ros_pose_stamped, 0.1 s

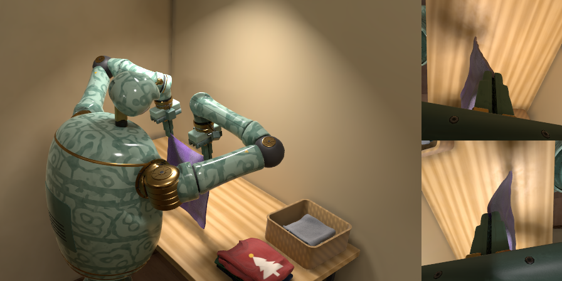R 368 -71 331, 19 0 -98, -98 0 -19, 3. L 375 169 333, 21 0 -98, 98 -1 21, 3. Base. Camera -548 -1109 1041, 60 68 -42, 76 -64 6
right_pose: {position: {x: 0.3683, y: -0.0705, z: 0.3311}, orientation: {x: -0.704, y: 0.704, z: -0.068, w: 0.069}}
right_gripper: {position: 0.0026}
left_pose: {position: {x: 0.3749, y: 0.1694, z: 0.3335}, orientation: {x: 0.707, y: 0.699, z: 0.074, w: 0.074}}
left_gripper: {position: 0.0026}
base: {forward: 0.0000, left: 0.0000, turn_left: 0.000}

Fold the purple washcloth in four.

right_pose: {position: {x: 0.3683, y: -0.0706, z: 0.3311}, orientation: {x: -0.704, y: 0.703, z: -0.069, w: 0.069}}
right_gripper: {position: 0.0000}
left_pose: {position: {x: 0.3751, y: 0.1692, z: 0.3333}, orientation: {x: 0.706, y: 0.700, z: 0.074, w: 0.074}}
left_gripper: {position: 0.0004}
